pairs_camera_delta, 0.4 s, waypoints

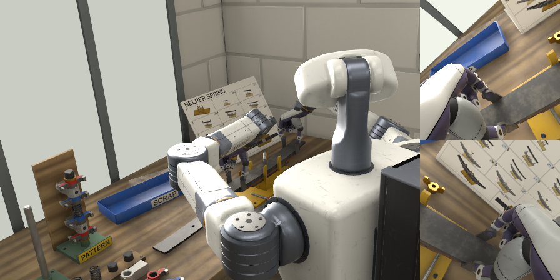R 297 -4 1726, 9 92 39, -75 -20 63, 31, tips 16 16 124, 17 79 125, 6 44 71, -10 40 63, -21 39 57. L 82 110 1502, 8 92 38, 75 19 -63, 31, tips 14 -15 124, 14 -78 125, 6 -44 70, -10 -40 62, -21 -39 56. Base. Camera 1598, -9 -92 -38

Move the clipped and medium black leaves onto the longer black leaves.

R: position x=-1 y=+1 z=-1 rotation rx=-0.6 ry=-0.2 rz=+0.0 grip=-15 thumb thumb_x=+3 thumb_y=+43 thumb_z=-14 index index_x=+3 index_y=-43 index_z=-15 middle middle_x=+0 middle_y=+0 middle_z=-4 ring ring_x=+0 ring_y=+0 ring_z=-4 little little_x=+0 little_y=+1 little_z=-3 | L: position x=-1 y=+0 z=+0 rotation rx=-0.2 ry=+0.0 rz=-0.4 grip=-15 thumb thumb_x=+5 thumb_y=-44 thumb_z=-14 index index_x=+7 index_y=+42 index_z=-16 middle middle_x=+0 middle_y=+0 middle_z=-5 ring ring_x=+0 ring_y=-1 ring_z=-5 little little_x=+0 little_y=+0 little_z=-3 | base forward=+0 left=+0 turn_left=+0.0
